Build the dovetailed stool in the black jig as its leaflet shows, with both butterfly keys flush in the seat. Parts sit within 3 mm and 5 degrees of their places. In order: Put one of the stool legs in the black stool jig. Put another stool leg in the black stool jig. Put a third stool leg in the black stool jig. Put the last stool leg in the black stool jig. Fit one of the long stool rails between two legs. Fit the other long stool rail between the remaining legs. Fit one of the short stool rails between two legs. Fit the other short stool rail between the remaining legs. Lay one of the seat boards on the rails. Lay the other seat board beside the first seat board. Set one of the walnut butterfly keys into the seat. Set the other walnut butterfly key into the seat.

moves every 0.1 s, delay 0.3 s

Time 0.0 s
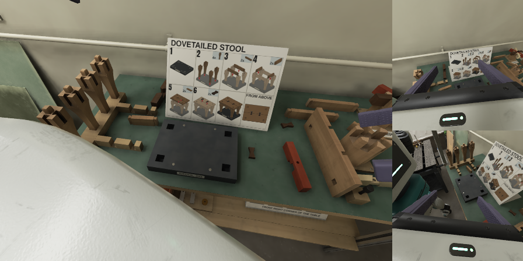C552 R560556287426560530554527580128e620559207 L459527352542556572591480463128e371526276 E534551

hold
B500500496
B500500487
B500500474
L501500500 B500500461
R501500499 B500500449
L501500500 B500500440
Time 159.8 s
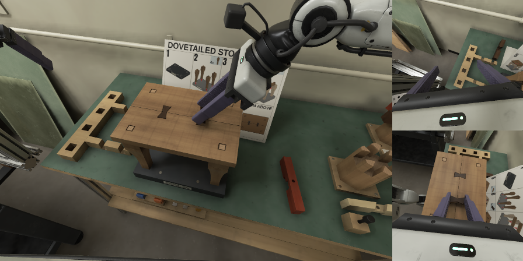C552 R502582325444582515525500597042e608525284 L393567349486582556597500525121e364530250 E502552

R500504500
R500504500
R500504500
hold
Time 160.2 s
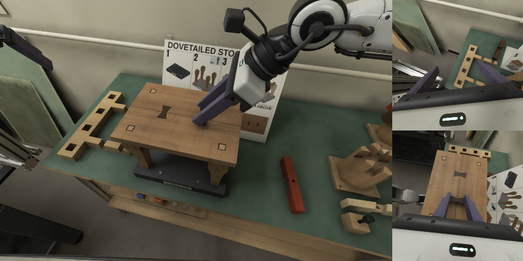C552 R502583325444582515525500597042e608526284 L393567349486582556597500525121e364530250 E502552

R500502500
hold
hold
R500500500499500500518
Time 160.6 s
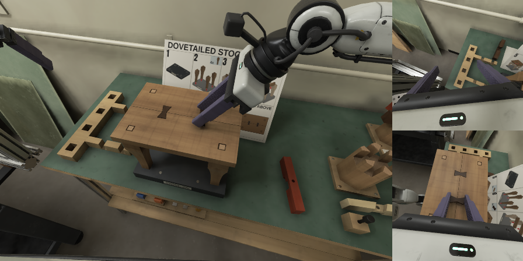C552 R502584326444582515525500597042e608527284 L393567349486582556597500525121e364530250 E502552

hold
hold
hold
hold
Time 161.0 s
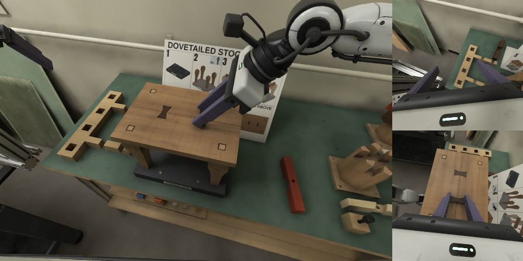C552 R502585325444582514525501597044e608527284 L393567349486582556597500525121e364530250 E502552

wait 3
R501488500
R504476501500502500500
R519469504500509500500
R536469507500517500540e522483475
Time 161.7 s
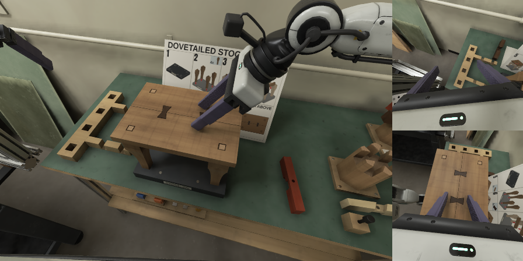C552 R502585325444582514525501597060e608527284 L393567349486582556597500525121e364530250 E502552

R549477510500524500540e528486467
R555488512500528500540e529492464
R558494512500530500540
R559495511499530500540
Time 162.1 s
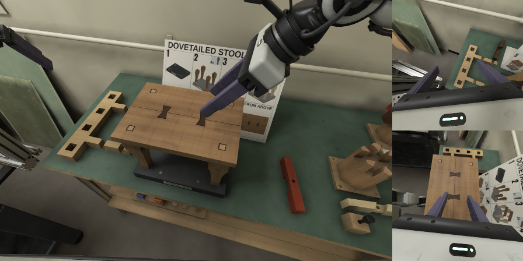C553 R508574327446582519534500594060e613521278 L393567349486582556597500525121e364530250 E502552

R559495511499530499540
R560496511500530499530
R560496511500530499500
R561495510500530499500e509502480
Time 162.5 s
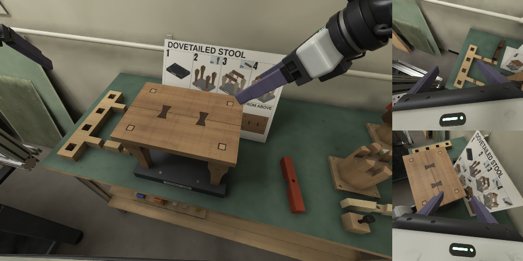C552 R535568332460581542574501568098e624520262 L393567349486582556597500525121e364530250 E502552

R561494510500530499500e506500484
R561495509500530499500e505503488
R560496509499528499500e505503490
R557498508499523499500e504504491
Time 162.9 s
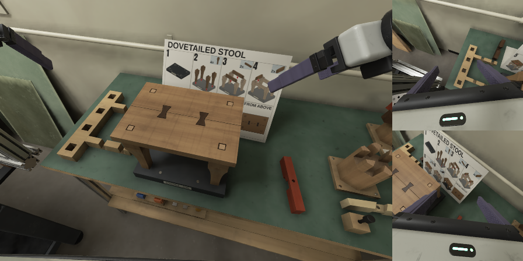C552 R561566336483582555596501528128e630522251 L393567349486582556597500525121e364530250 E502552

R544503506500515499500e504506491
R529508504500507499500
R514507502
hold
